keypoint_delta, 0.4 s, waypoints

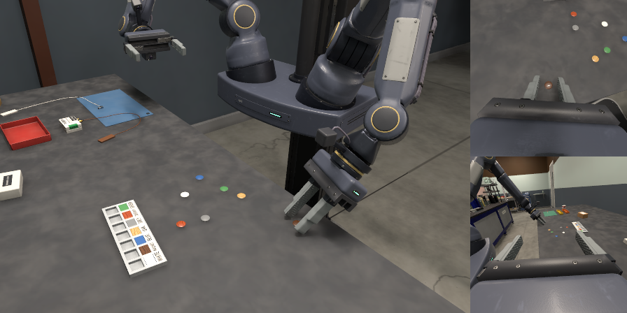R -184 275 962, 49 7 -87, -87 0 -49, 110. L 121 445 533, -61 76 -19, -30 0 96, 36. Camera 461, 1 51 86, 100 -2 0

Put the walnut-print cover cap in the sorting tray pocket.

R500500500500500500500500500 L500500500507500478493500521
